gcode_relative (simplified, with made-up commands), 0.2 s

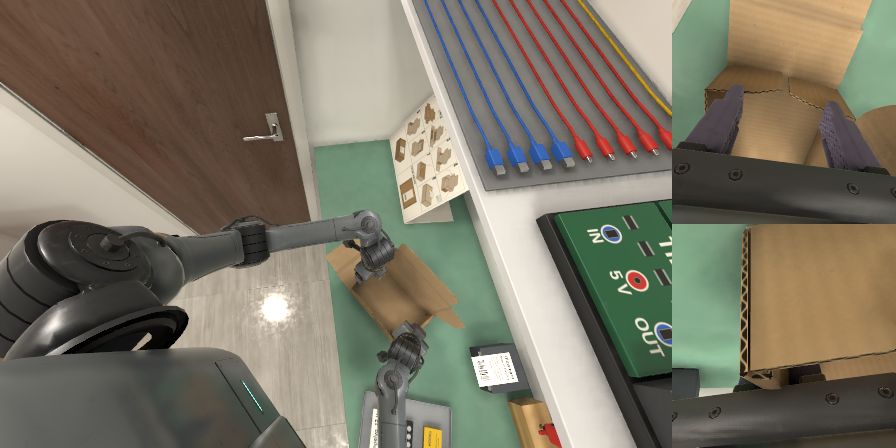R 408 -107 24, 51 -3 -86, 6 100 0, 13. L 412 123 97, 1 0 -100, 100 -1 1, 72. Base. Camera 199 43 971, 26 29 -92, 75 -67 0

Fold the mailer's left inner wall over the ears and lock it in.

T1 G91 G1 X0.7 Y0.0 Z0.0 A0.0 B0.0 C0.0 S9.3
T2 G91 G1 X1.5 Y30.7 Z1.7 A-1.1 B-2.0 C15.6 S71.8
